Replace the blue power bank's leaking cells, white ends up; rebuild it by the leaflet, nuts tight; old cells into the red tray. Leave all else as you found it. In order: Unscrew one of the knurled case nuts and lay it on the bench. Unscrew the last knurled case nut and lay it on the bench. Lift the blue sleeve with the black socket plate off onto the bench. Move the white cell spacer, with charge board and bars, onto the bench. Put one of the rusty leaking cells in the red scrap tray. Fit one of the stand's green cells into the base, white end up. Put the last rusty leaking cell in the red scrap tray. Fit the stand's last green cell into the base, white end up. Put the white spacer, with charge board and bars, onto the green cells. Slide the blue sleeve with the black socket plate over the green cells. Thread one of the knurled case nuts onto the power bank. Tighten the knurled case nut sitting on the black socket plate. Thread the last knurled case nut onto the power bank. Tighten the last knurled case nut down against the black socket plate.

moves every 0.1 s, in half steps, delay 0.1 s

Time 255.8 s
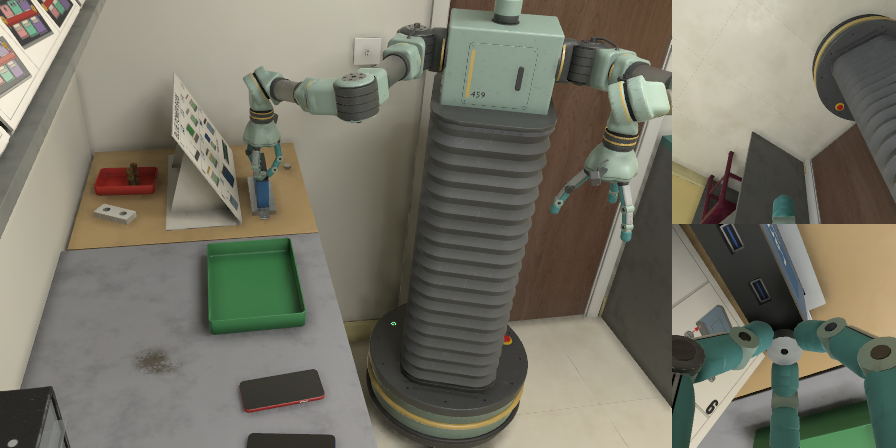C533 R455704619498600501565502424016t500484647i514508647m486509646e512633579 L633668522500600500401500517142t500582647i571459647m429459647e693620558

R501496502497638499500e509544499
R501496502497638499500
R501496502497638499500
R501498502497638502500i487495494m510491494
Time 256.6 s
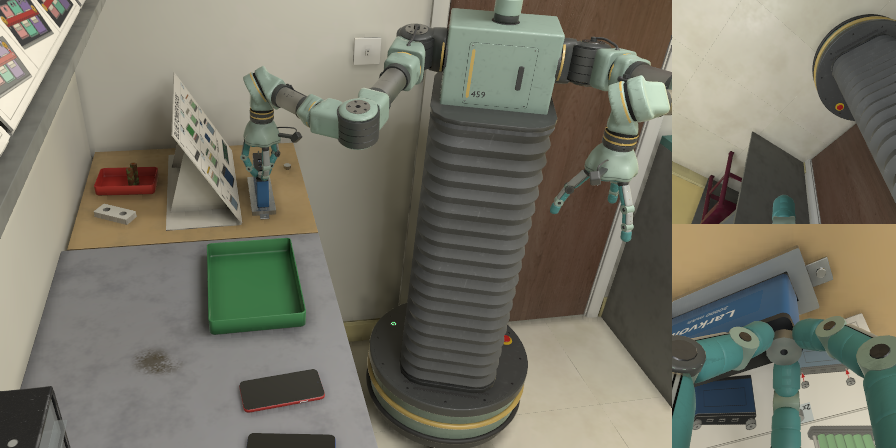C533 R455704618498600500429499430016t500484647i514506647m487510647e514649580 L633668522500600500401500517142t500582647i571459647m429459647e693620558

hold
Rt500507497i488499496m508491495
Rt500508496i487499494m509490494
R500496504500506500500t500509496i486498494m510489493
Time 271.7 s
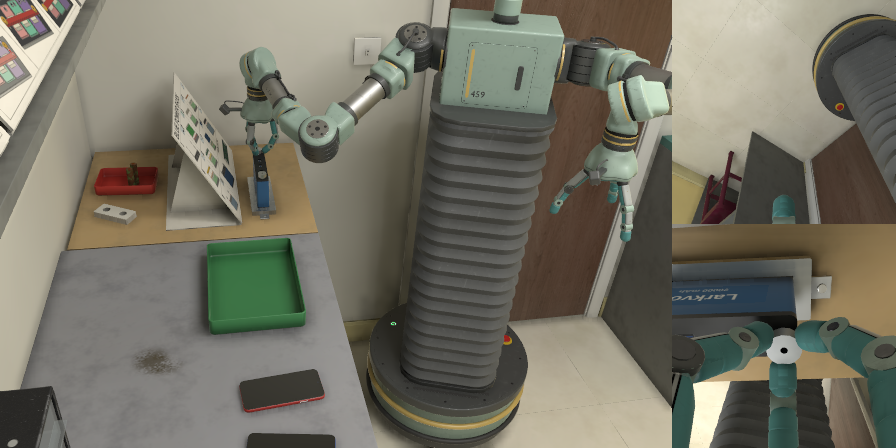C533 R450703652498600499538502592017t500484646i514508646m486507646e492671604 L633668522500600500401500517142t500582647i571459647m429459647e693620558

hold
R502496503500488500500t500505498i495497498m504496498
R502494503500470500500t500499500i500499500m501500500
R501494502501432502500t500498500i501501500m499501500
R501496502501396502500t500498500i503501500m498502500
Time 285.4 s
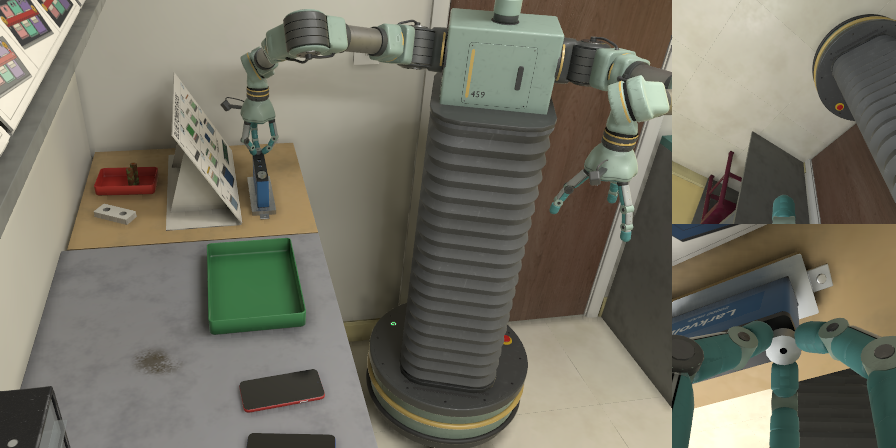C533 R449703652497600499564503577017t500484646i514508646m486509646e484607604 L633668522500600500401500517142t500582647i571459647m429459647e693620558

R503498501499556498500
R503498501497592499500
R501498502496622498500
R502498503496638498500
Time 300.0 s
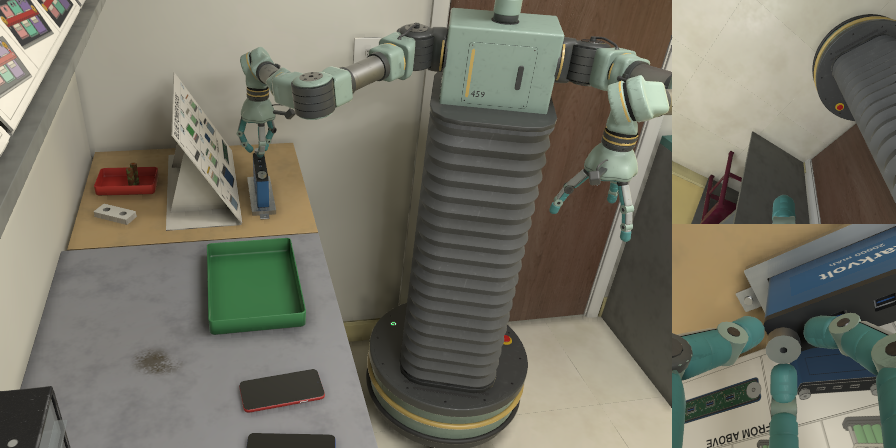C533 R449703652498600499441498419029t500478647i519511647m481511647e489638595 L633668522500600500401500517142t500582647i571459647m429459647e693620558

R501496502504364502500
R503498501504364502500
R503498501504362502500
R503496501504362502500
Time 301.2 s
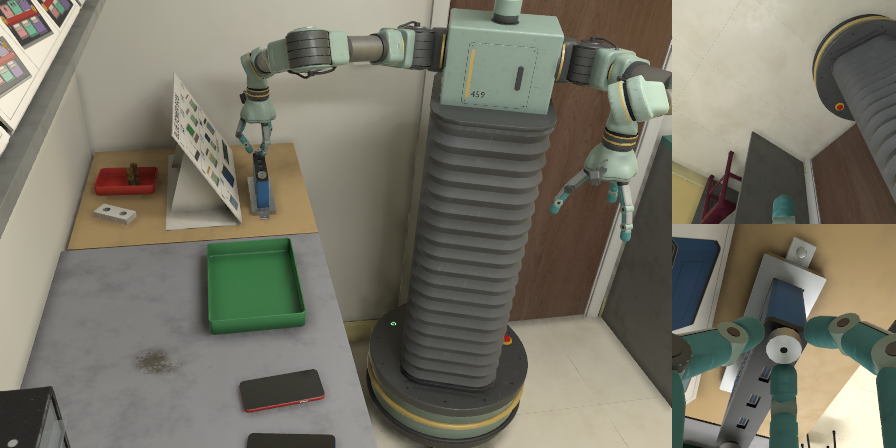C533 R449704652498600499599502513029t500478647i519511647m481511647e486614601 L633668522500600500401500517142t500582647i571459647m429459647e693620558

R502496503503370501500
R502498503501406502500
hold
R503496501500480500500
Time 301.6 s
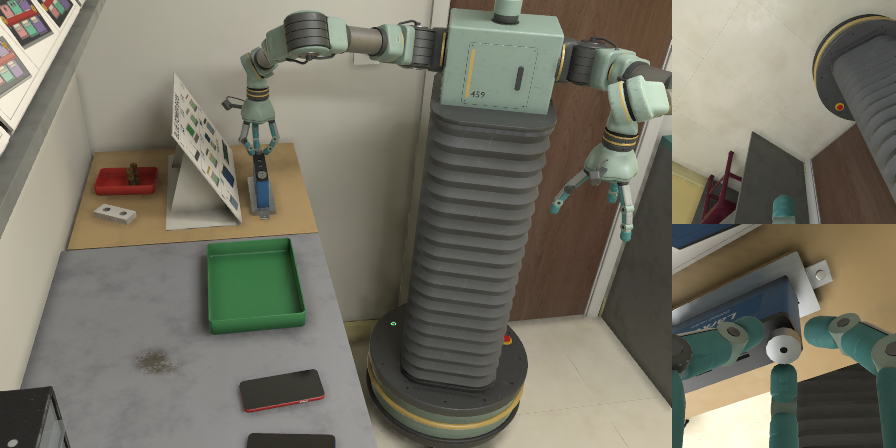C533 R449703652498600499566502575029t500478647i519511647m481511647e484607605 L633668522500600500401500517142t500582647i571459647m429459647e693620558

R503496501500494500500
hold
hold
hold
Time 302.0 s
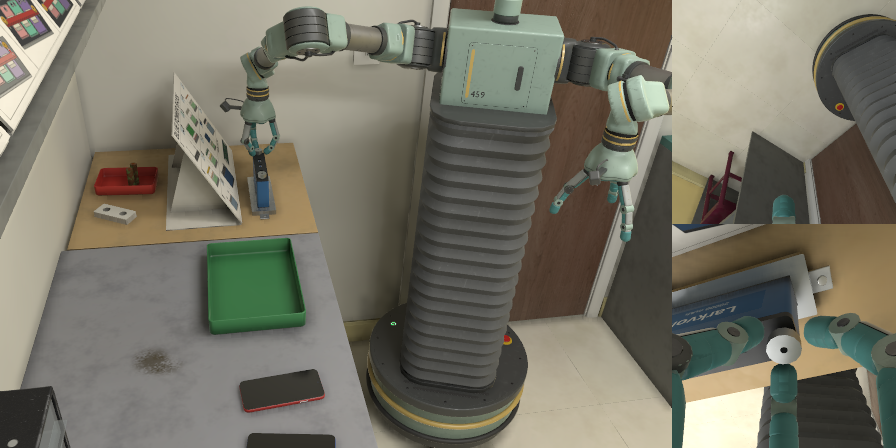C533 R449703652498600499558502581029t500478647i519511647m481511647e484606605 L633668522500600500401500517142t500582647i571459647m429459647e693620558

Rt500505500i495497500m505497500
hold
R504498502t500505500
Rt500505500i495497500m505497500
Rt500505500i495497500m501500500
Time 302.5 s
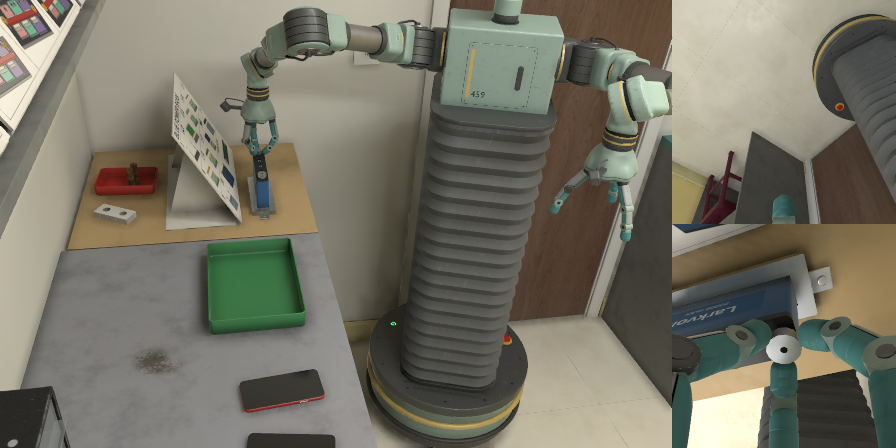C533 R449703652498600499559503581020t500482647i515509647m484509647e484606605 L633668522500600500401500517142t500582647i571459647m429459647e693620558

Rt500502499i497498498m503498498
Rt500505497i493496496m508496496
Rt500508495i489493493m512493493
Rt500506497i492495495m508495496
hold
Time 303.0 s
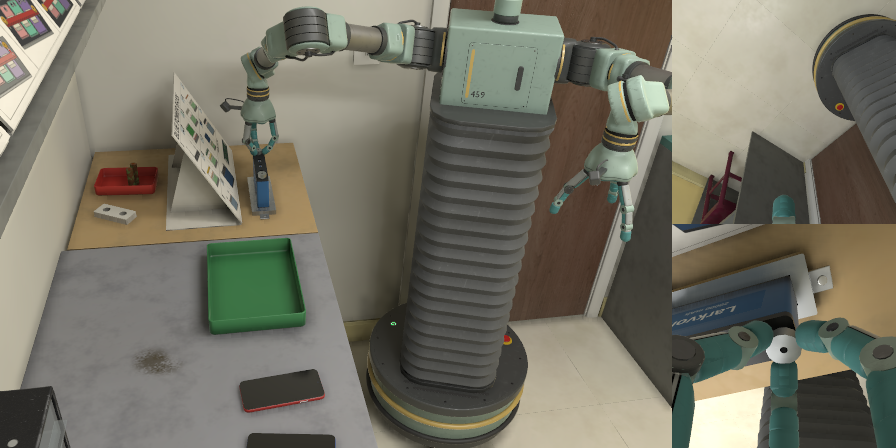C533 R449704652498600499559503581017t500484646i514508647m486508646e484606605 L633668522500600500401500517142t500582647i571459647m429459647e693620558

R501498502500510500500
R501498502500524500500
R501498502500554500500
R501498502497588499500
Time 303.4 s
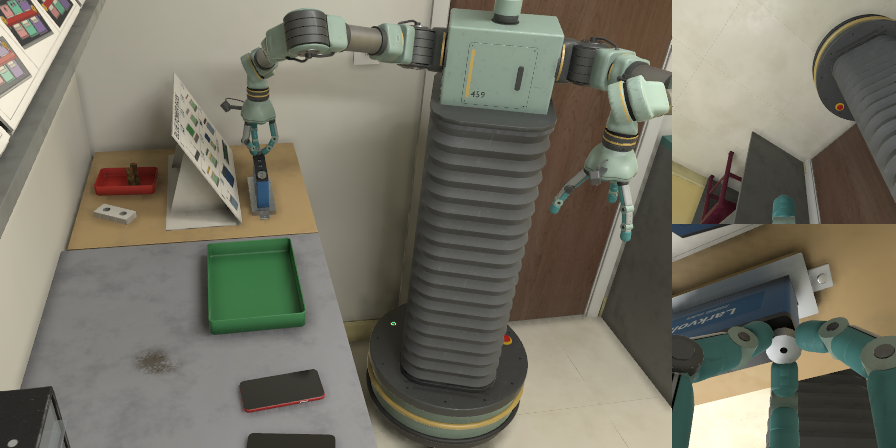C533 R450704652498600499565502576017t500484646i514508646m486508646e484607605 L633668522500600500401500517142t500582647i571459647m429459647e693620558

R501498502497616499500
R502498503497630499500
R502498503496636498500e510544475
R502498503496636498500t500507497i490495496m508493496
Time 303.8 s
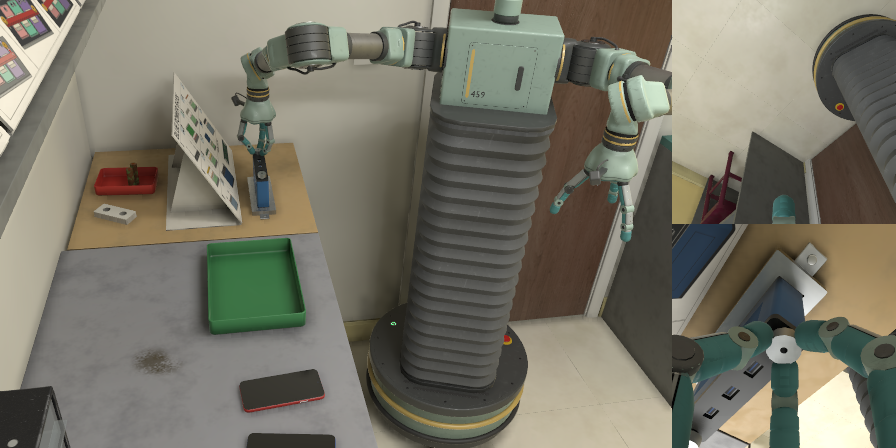C533 R449704652498600499597503524017t500484646i514508646m486509646e485613601 L633668522500600500401500517142t500582647i571459647m429459647e693620558

R502498503496638498500t500508496i489495495m509493495
R502498503497638499500m510492494
R501498502497638499500
R501498502497638499500
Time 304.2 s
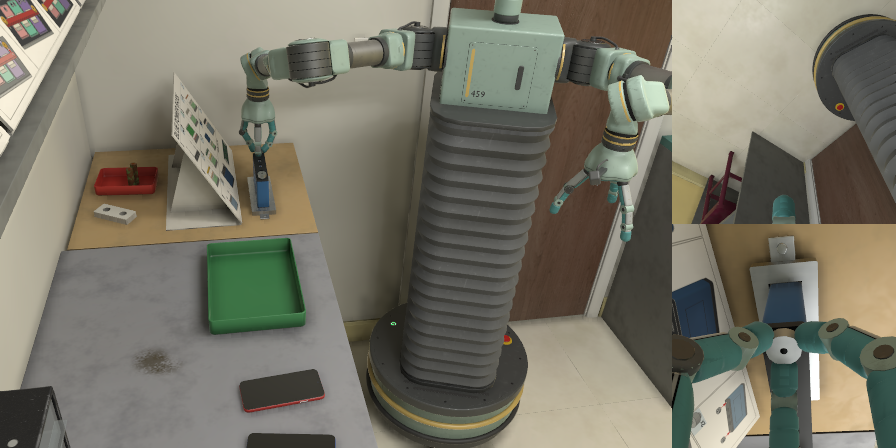C533 R449704652498600499586501449017t500484646i514508646m486508646e486620598 L633668522500600500401500517142t500582647i571459647m429459647e693620558

R502498503496636498500
R502496503496636498500
R502496503496636498500
R502498503497638499500e509544492
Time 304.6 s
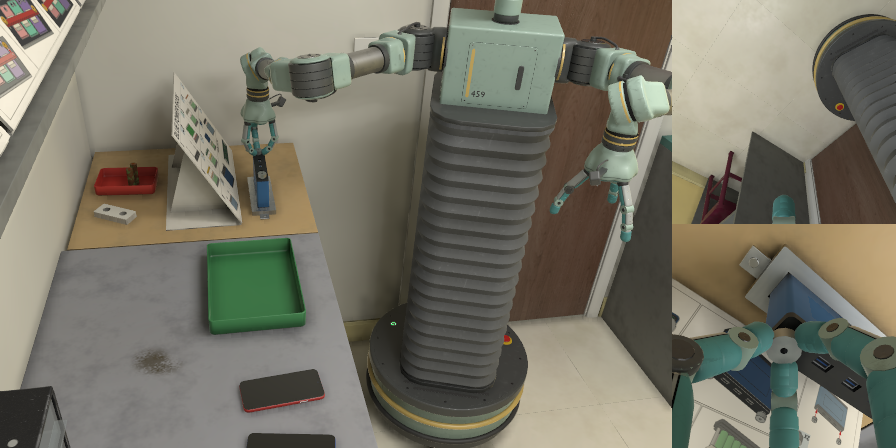C533 R449704652498600499525500403017t500484646i514508646m486508646e488629596 L633668522500600500401500517142t500582647i571459647m429459647e693620558

R502498503497638499500
R504498502496638500500
R504496502494638499500
R503496501494638499500
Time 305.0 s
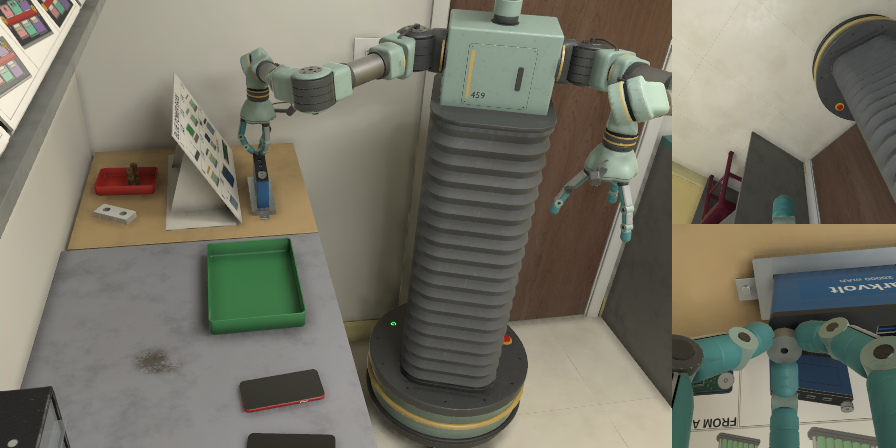C533 R449704652497600499450498413017t500484646i514508646m486508646e489636595 L633668522500600500401500517142t500582647i571459647m429459647e693620558

R501498502496614498500
R501498502497572499500
R503496501500534500500
R503496501i487496494m508491495
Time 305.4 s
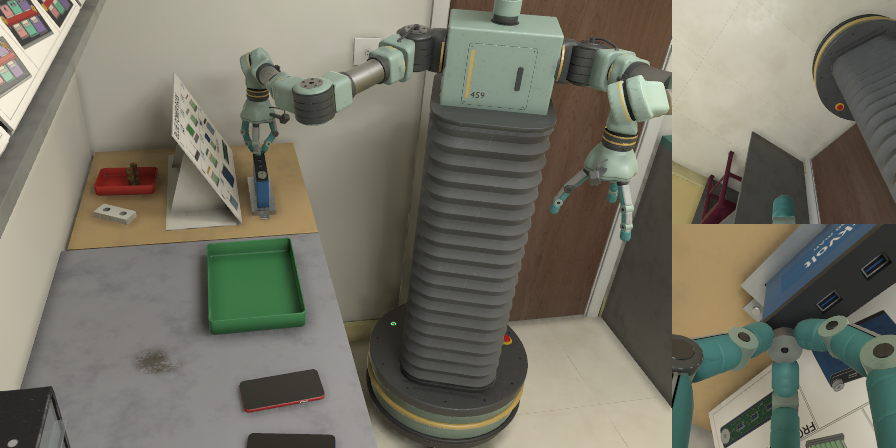C533 R449704652498600499410497456017t500484646i515507646m487509646e489643595 L633668522500600500401500517142t500582647i571459647m429459647e693620558

hold
hold
R503496501497532499500
R503496501497562499500
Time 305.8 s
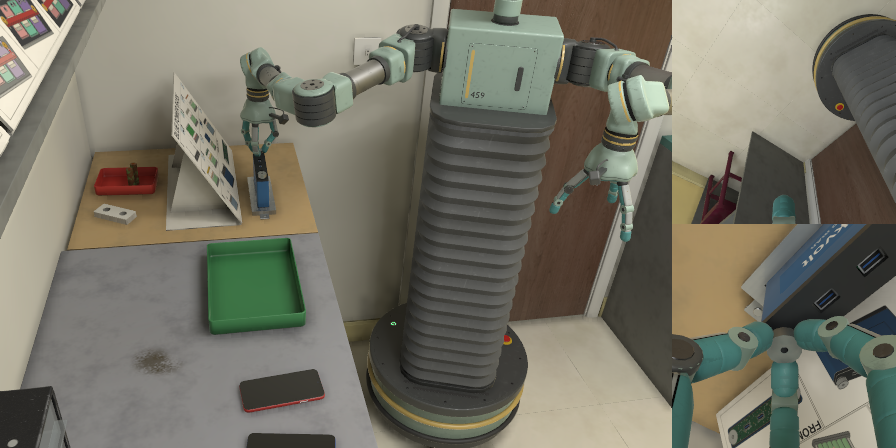C533 R449704652498600499409497458017t500484646i515507646m486508646e490644595 L633668522500600500401500517142t500582647i571459647m429459647e693620558

R503498501497588499500
R503498501497596499500
R503498501497598499500
R501496502497598499500i486497494
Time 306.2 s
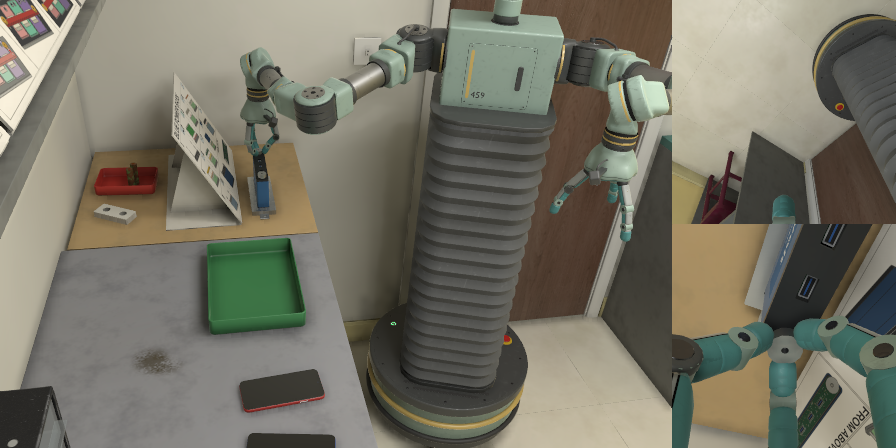C533 R450704652498600499400498504016t500484646i515507646m486507646e490649596 L633668522500600500401500517142t500582647i571459647m429459647e693620558

R501496502497598499500
R501496502497594499500
R502498503497568499500t500507497i488502495m508491495
Rt500508497i487503495m508488494
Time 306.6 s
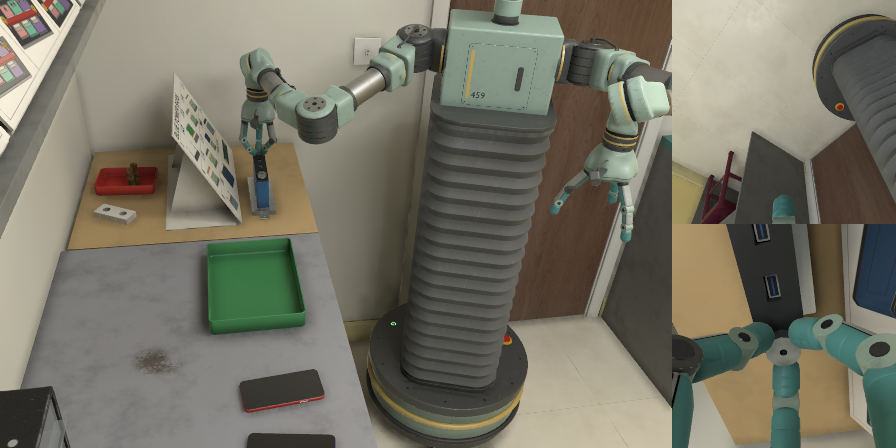C533 R449704652498600499416499555016t500485646i514504646m486510646e491655597 L633668522500600500401500517142t500582647i571459647m429459647e693620558

R503496505500516500500t500507497i486504495
Rm507487494
Ri486504495
hold
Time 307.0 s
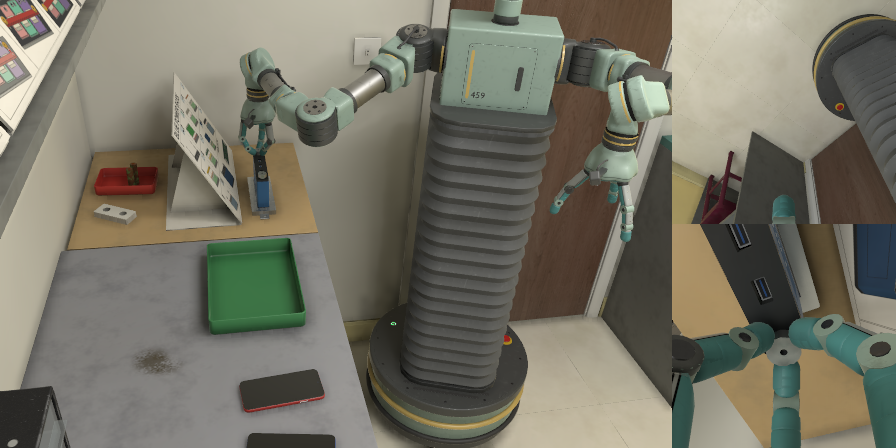C533 R449704652498600499423499564016t500485646i514504646m486510646e491657598 L633668522500600500401500517142t500582647i571459647m429459647e693620558

R502496503498512501500e505500497
R502496503498536501500
R502496503497560499500
R502498503499574498500m508486494
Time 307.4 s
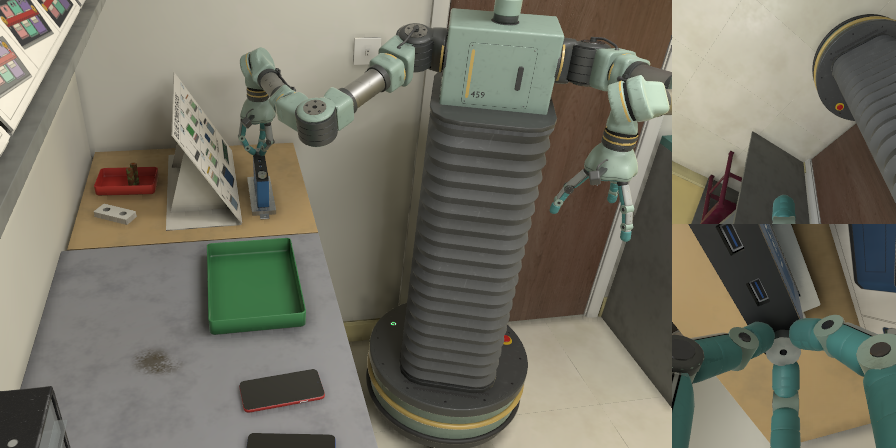C533 R449704652497600499430499571016t500485646i514505646m486510646e491657598 L633668522500600500401500517142t500582647i571459647m429459647e693620558

R502498503499578498500
R503498505499580498500
R503498505497566499500
R502496503498542501500
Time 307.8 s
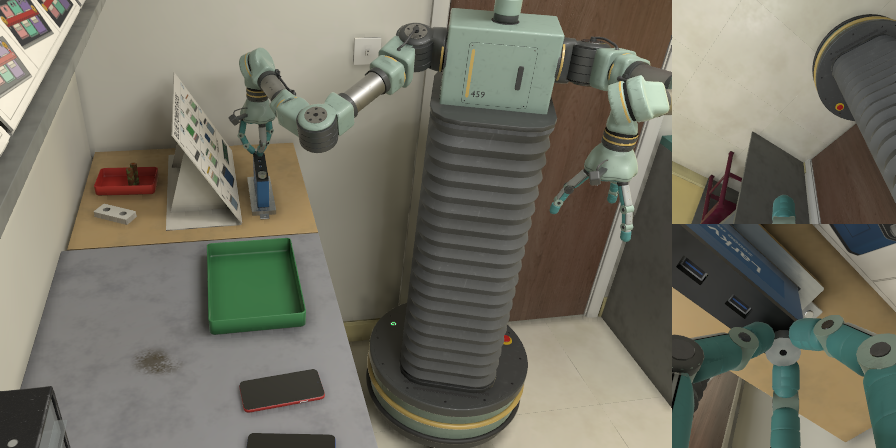C533 R449704652498600499466500594016t500484646i514504646m486510647e492662599 L633668522500600500401500517142t500582647i571459647m429459647e693620558

R504496502498520501500
hold
Ri492496496m506487494
hold
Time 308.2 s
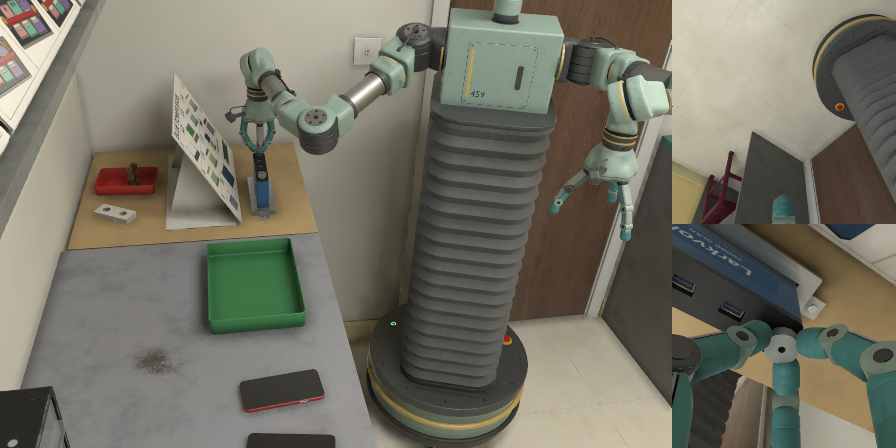C533 R449704652498600499479501598016t500483646i511510646m488509646e492664600 L633668522500600500401500517142t500582647i571459647m429459647e693620558

Rt500507497i494496497m504491496
Rt500502499i498499499m501497499
Rt500499500i500501500m499500500
Rt500498500i501501500m498501500
Rt500496500i502502500m497501500
Rt500495500i503502500m496501500
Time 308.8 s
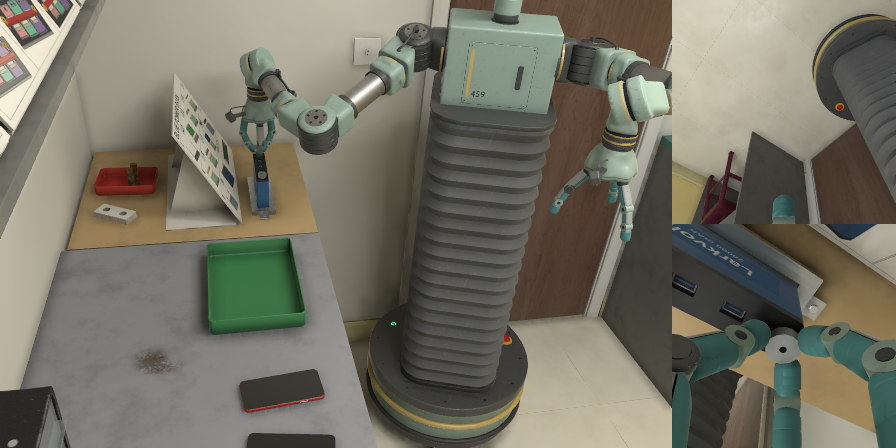C533 R449704652497600498479501598020t500482647i513511646m486511647e492663600 L633668522500600500401500517142t500582647i571459647m429459647e693620558

Rt500488500i513505500m487505500
Rt500482500i520508500m481509500
Rt500481500i521509500m481510500
Ri514506500m487507500
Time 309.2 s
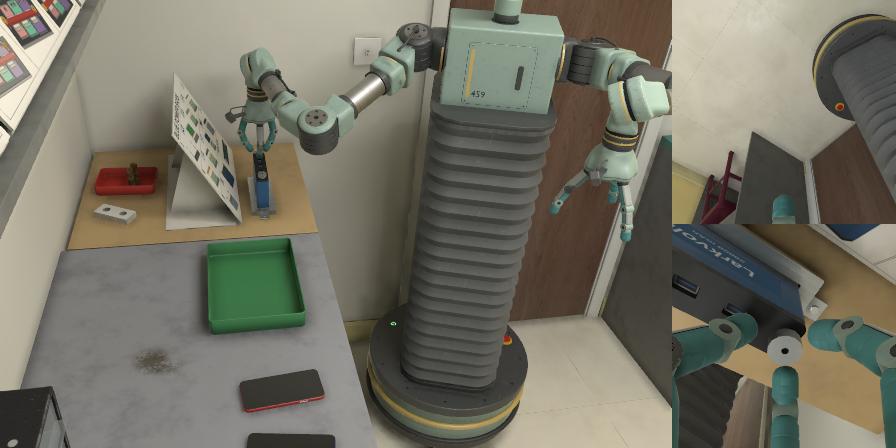C533 R450704652497600498479501598042t500470647i523516646m476515647e492663600 L633668522500600500401500517142t500582647i571459647m429459647e693620558

hold
Ri503501500
hold
hold
hold
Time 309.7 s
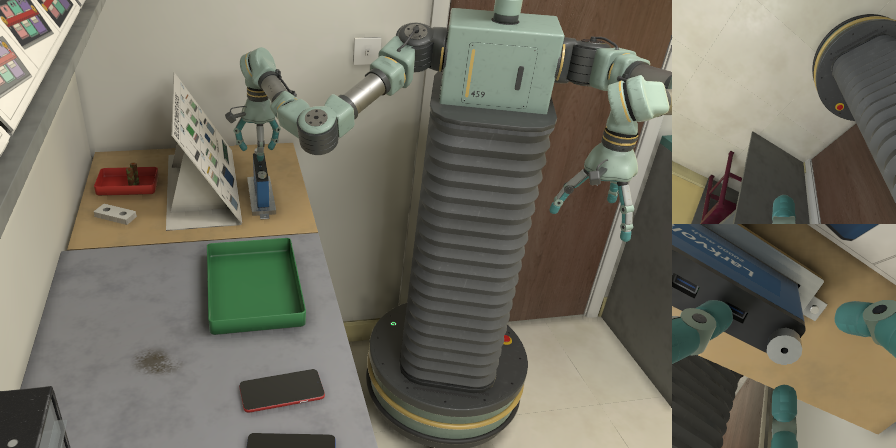C533 R450704652497600498479501598070t500457647i537522646m463522647e492663600 L633668522500600500401500517142t500582647i571459647m429459647e693620558

hold
R502494503
R502474503
R507452503
R526428500
R551414498
R575408495
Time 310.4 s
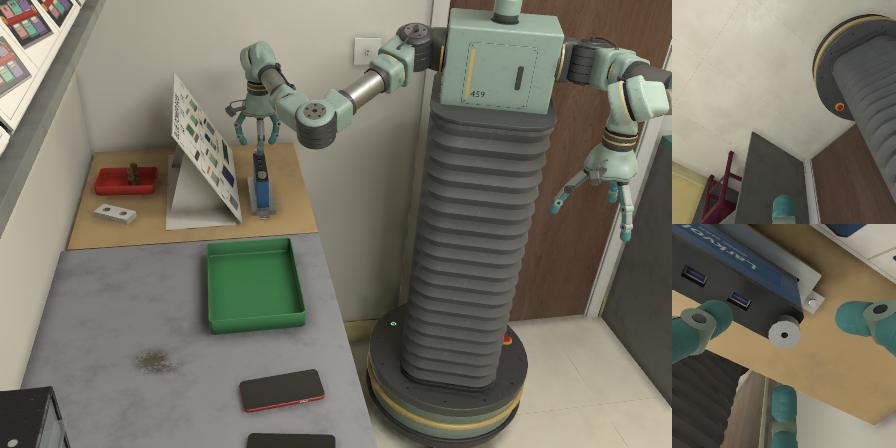C533 R450698652497600498479501598070t500457647i537522646m463522647e491658599 L633668522500600500401500517142t500582647i571459647m429459647e693620558

R586408493e527398452
R581420494
R566436496
R542460499
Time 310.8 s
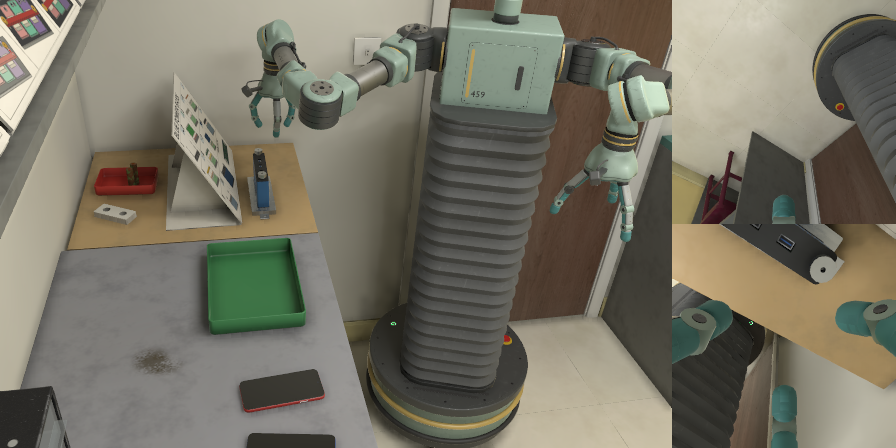C533 R462684651497600498479501598070t500457647i537522646m463522647e493642592 L633668522500600500401500517142t500582647i571459647m429459647e693620558

R523480502
R508492502
hold
hold
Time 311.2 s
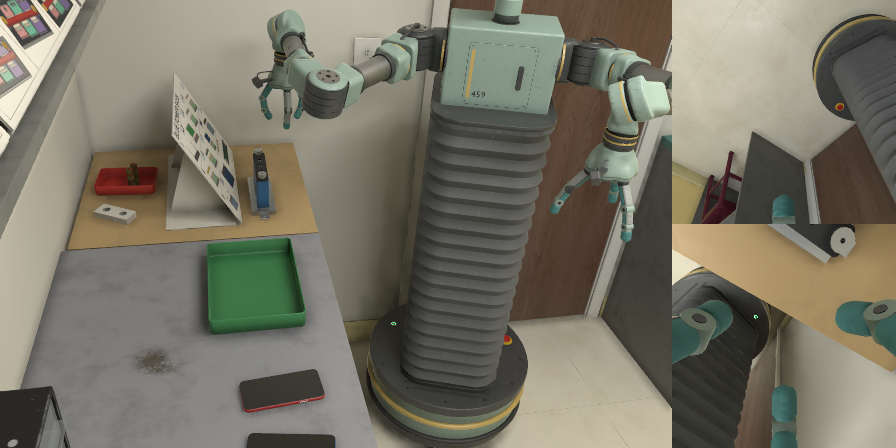C533 R468679650497600498479501598070t500457647i537522646m463522647e495636590 L633668522500600500401500517142t500582647i571459647m429459647e693620558

hold
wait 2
R500498504
hold
hold
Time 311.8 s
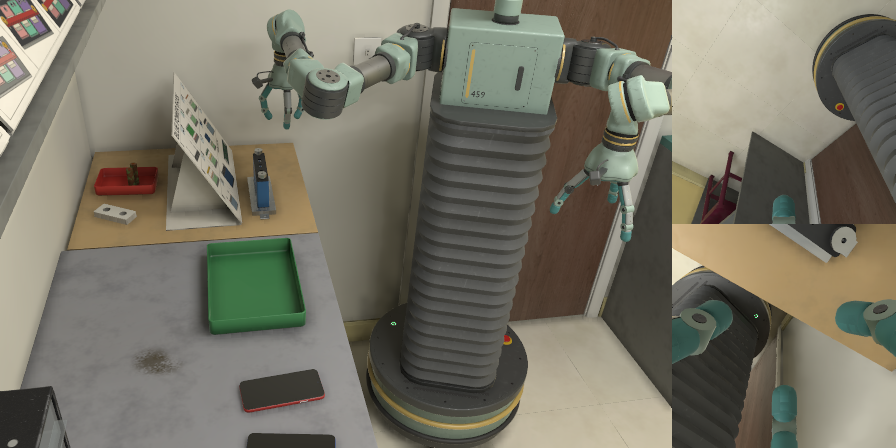C533 R468679650497600498479501598070t500457647i537522646m463522647e495636590 L633668522500600500401500517142t500582647i571459647m429459647e693620558

hold
hold
hold
hold
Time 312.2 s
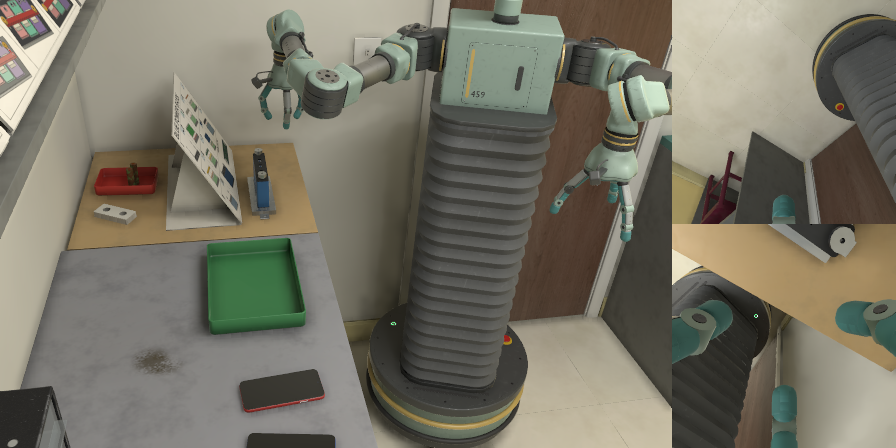C533 R468679650497600498479501598070t500457647i537522646m463522647e495636590 L633668522500600500401500517142t500582647i571459647m429459647e693620558

hold
hold
hold
hold
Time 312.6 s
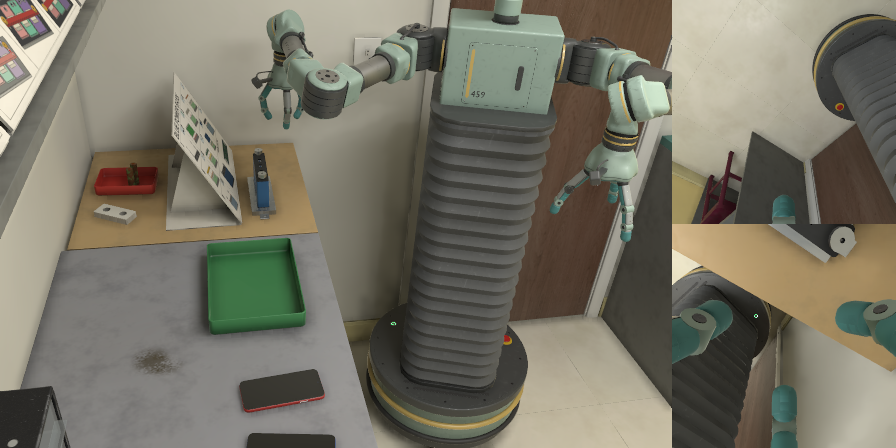C533 R468679650497600498479501598070t500457647i537522646m463522647e495636590 L633668522500600500401500517142t500582647i571459647m429459647e693620558

done
